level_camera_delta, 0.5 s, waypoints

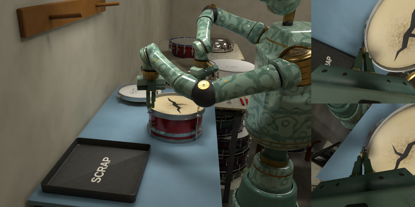R 213 489 1316, 1 100 1, -66 2 -75, 7. L -10 489 1148, 1 100 1, 99 -1 12, 7. Base. Camera 649, 1 39 92, 100 -2 0

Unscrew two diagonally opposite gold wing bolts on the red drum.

R500499500499378499493 L500499499499375498493 B500500500
